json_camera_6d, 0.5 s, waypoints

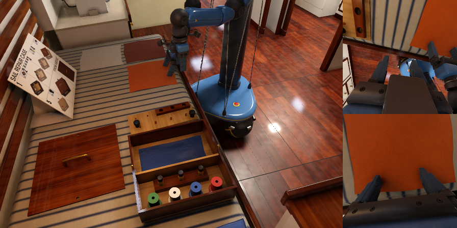R -20 -252 1311, -33 74 59, -23 -67 71, 93. L 46 -233 1115, 6 71 70, -28 -66 70, 54. Base. Camera 1484, -7 -71 -70
{"right": {"position": [-0.020, -0.252, 1.311], "rotation": [-0.917, -0.095, -0.387, -0.228, -0.671, 0.706], "gripper": 0.093}, "left": {"position": [0.046, -0.233, 1.115], "rotation": [-0.958, 0.238, -0.159, -0.279, -0.659, 0.699], "gripper": 0.054}, "base": [0.000, 0.000, 0.000]}

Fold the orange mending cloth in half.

{"right": {"position": [-0.032, -0.269, 1.291], "rotation": [-0.928, -0.066, -0.366, -0.229, -0.675, 0.701], "gripper": 0.089}, "left": {"position": [0.042, -0.237, 1.121], "rotation": [-0.958, 0.238, -0.158, -0.279, -0.659, 0.698], "gripper": 0.054}, "base": [0.000, 0.000, 0.000]}
